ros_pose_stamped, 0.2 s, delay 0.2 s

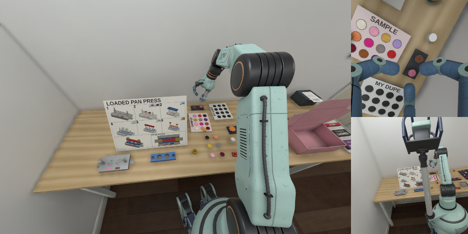R 556 -158 158, 7 26 -96, 96 -29 0, 32, tips 0 -24 133, 21 12 132, -21 12 132. Base. Camera 50 185 659, 61 -21 -77, -33 -95 0
pose: {position: {x: 0.5562, y: -0.1577, z: 0.1580}, orientation: {x: -0.796, y: -0.590, z: -0.107, w: 0.082}}
gripper: {position: 0.0325}
thumb: {thumb_x: 0.0000, thumb_y: -0.0245, thumb_z: 0.1329}
index: {index_x: 0.0208, index_y: 0.0121, index_z: 0.1324}
middle: {middle_x: -0.0209, middle_y: 0.0121, middle_z: 0.1324}
base: {forward: 0.0000, left: 0.0000, turn_left: 0.000}

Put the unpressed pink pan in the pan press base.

pose: {position: {x: 0.5919, y: -0.2077, z: 0.0909}, orientation: {x: -0.799, y: -0.601, z: -0.013, w: 0.005}}
gripper: {position: 0.0323}
thumb: {thumb_x: 0.0000, thumb_y: -0.0244, thumb_z: 0.1329}
index: {index_x: 0.0211, index_y: 0.0123, index_z: 0.1325}
middle: {middle_x: -0.0211, middle_y: 0.0123, middle_z: 0.1325}
base: {forward: -0.0002, left: 0.0001, turn_left: 0.000}
